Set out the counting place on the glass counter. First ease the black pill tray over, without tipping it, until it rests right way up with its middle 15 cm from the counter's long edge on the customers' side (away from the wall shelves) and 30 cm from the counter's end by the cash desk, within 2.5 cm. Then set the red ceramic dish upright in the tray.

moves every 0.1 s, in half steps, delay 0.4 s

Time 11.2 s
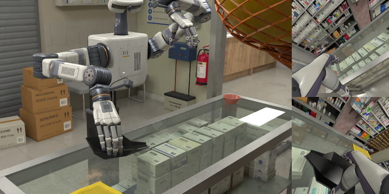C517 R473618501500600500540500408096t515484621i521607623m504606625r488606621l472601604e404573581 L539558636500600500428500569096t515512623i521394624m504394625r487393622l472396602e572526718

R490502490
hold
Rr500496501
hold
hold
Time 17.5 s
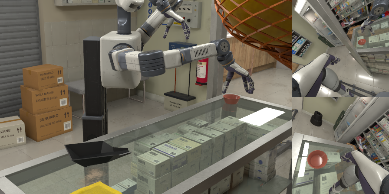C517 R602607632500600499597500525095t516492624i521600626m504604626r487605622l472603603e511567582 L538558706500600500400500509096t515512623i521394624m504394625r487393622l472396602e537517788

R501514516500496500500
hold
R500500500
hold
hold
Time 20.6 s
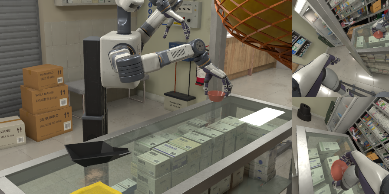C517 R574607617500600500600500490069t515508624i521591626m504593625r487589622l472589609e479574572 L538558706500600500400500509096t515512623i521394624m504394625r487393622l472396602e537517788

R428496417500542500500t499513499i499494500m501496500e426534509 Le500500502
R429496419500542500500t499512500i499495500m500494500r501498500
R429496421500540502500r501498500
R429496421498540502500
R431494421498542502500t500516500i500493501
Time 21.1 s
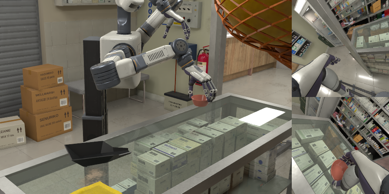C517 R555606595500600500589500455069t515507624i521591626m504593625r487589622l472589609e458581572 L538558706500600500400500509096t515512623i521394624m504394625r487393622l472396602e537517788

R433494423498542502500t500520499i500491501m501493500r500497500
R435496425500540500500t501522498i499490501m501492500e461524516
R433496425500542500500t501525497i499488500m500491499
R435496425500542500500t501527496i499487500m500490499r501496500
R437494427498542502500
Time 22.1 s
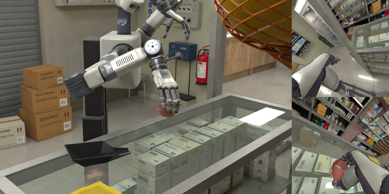C517 R521604556500600500537500407068t515508624i521591626m504593625r487589622l472589609e435590580 L538558706500600500400500509096t515512623i521394624m504394625r487393622l472396602e536517788

R441496433498540500500t500518499i499491500e482466507
R441496433500540500500t500520498i499490500m500492499e486468505
R441496433500542500500e488464503
R443496433498542502500e496464500
R443494433498542502500t500519499i499491501e500468498
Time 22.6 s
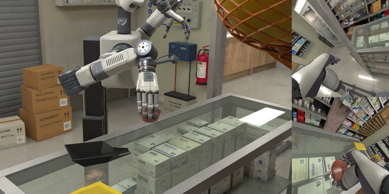C517 R505603539500600500501500400069t515507624i521591626m504593625r488589622l472589609e429586583 L538558706500600500400500509096t515512623i521394624m504394625r487393622l472396602e537517788

R445494436500542500500t500518499i499492500m501493500e506468496 Le502494500
R443496435500542500500t500517499
R443498435498542500500
R443498435498542500500
R445500436500540500500t500516499i499493501m500494500e522478491
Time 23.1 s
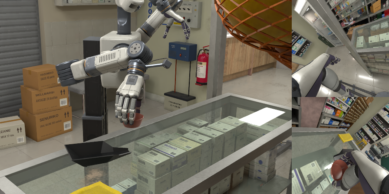C517 R490602522500600500466500406069t515508624i521591626m504593625r488589622l472589609e428577583 L538558706500600500400500509096t515512623i521394624m504394625r487393622l472396602e537517788

R445502438500540500500
R447506440498540502500t500515500
R448512442498540502500t500516499
R462518454498532500500t500519499i499491501m500493500
R475520469500522500500t501523498i499489500m500492499
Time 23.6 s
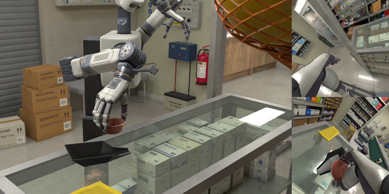C517 R475602505500600501434501425069t515507624i521591626m504593625r488589622l472589609e434572580 L538558706500600500400500509096t515512623i521394624m504394625r487393622l472396602e537517788

R489512485500512502500t501524497i499488500
Rt501525497i499487500m501491499r500496500
R500498502498500500500i499488500
Rt500522498i499489500
Rt500519498i499490500m500492499
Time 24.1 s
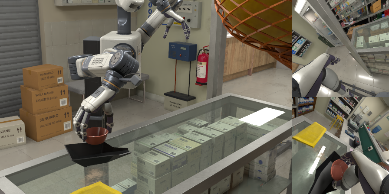C517 R466605494500600501416501445069t515508624i521591626m504593625r488589622l472589609e442572577 L538558706500600500400500509096t515512623i521394624m504394625r487393622l472396602e537517788

R500506498t500517499i499492501m500493500r501497500
R502518494t499516499i499493501
R502532492t499515499m501494500
R504546490
R502546492t500518499i499491500m501493500e504514496
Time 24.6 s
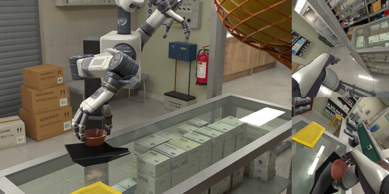C517 R465605494500600500416500446069t515507624i521590626m504592625r487589622l472589609e442572577 L538558706500600500400500509096t515512623i521394624m504394625r487393622l472396602e537517788

R502538496t500519499
R500528500
R500520502
R500512502
hold
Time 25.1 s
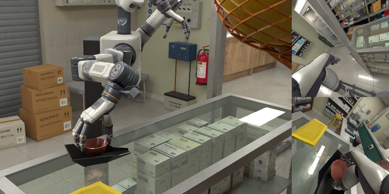C517 R466615492500600500416500446069t515507624i521591626m504593625r487589622l472589609e442574576 L538558706500600500400500509096t515512623i521394624m504394625r487393622l472396602e537517788

hold
hold
Rt499513500i499494501m500495500r501498500
Rt500504500i500498500m500498500r500499500
Rt500499500i500501500m500501500r500501500l500501500
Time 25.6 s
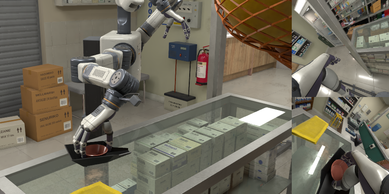C517 R466618492500600500416500446069t515508624i521591626m504593625r487589622l472589609e442575576 L538558706500600500400500509096t515512623i521394624m504394625r487393622l472396602e537517788

Rt500497500i500503500m500503500r500503500l500503499
Rt500495500i500505500m500505500r500506500l500505498
Rt500490500i500507500m500507500r500508500l500507497
Rt500492500i500504500m500503500r500506500l500506497
Ri500500499m500499500r500503500
R500498500i500498500
R500490500
R500480500
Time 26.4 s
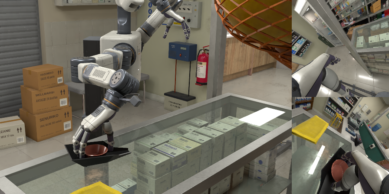C517 R466619492500600500416500446087t515497624i521599626m504600625r487597622l473593608e442575576 L538558706500600500400500509096t515512623i521394624m504394625r487393622l472396602e537517788

R500466500
R500454500
R500438506
R499426516
R500422536
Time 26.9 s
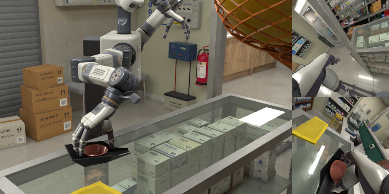C517 R466615492500600500416500446086t515496624i521597626m504597625r487598622l473594607e442574576 L538558706500600500400500509096t515512623i521394624m504394625r487393622l472396602e537517788

R500424556e465462516
R501440566e455446526
R501454564e457446528
R502470550e469458523
R501482532e481472515
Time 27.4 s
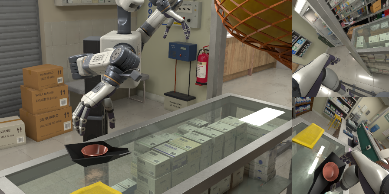C517 R466597498500600500416500446086t515496624i521597626m504597625r487598622l473594607e439569578 L538558706500600500400500509096t515512623i521394624m504394625r487393622l472396602e537517788

R501494514e492486508
R500498504
hold
hold
hold
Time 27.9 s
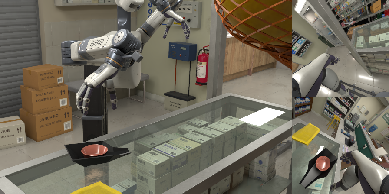C517 R467590510500600499416499446086t515496624i521597626m504597625r487598622l473594607e432560583 L538558706500600500400500509096t515512623i521394624m504394625r487393622l472396602e537517788

hold
hold
hold
hold
hold
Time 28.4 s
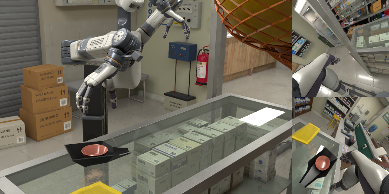C517 R466590510500600500416500446086t515496624i521597626m504597625r487598622l473594607e432560583 L538558706500600500400500509096t515512623i521394624m504394625r487393622l472396602e537517788

hold
hold
hold
hold
hold
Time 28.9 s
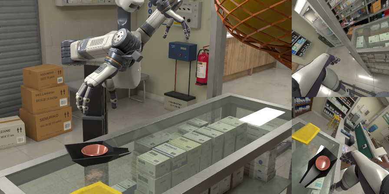C517 R466590510500600500416500446086t515496624i521597626m504597625r487598622l473594607e432560583 L538558706500600500400500509096t515512623i521394624m504394625r487393622l472396602e537517788

done
